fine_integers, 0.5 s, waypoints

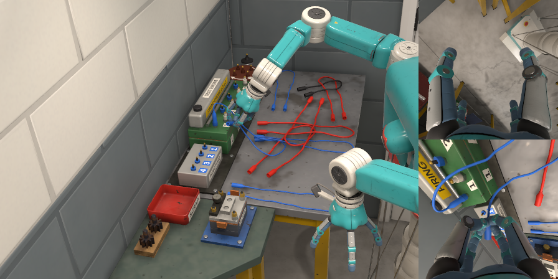R 581 -250 959, 50 -14 -85, -1 99 -17, 4, tips 0 -3 119, 6 0 122, 0 14 123, -14 0 123. L 328 346 984, -1 -1 -100, -1 -100 1, 126, tips 0 73 123, 73 0 123, 0 -73 123, -73 0 123. Base. Camera 528 1243 1881, 8 -83 -55, -100 -4 -9
58148,-25041,95861,-662,26067,-2174,393,0,-324,11907,590,0,12161,0,1410,12320,-1403,0,12343,32811,34614,98409,31362,-101,-83,12610,0,7271,12313,7280,0,12308,0,-7278,12309,-7280,0,12308,0,0,0

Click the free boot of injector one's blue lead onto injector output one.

60942,-24731,100167,-8209,22157,-6417,0,0,992,11008,-2013,0,10059,0,-1584,10122,1711,0,10041,32816,34596,98423,31362,-100,-78,12610,0,7273,12311,7280,0,12308,0,-7278,12309,-7280,0,12308,1,0,0
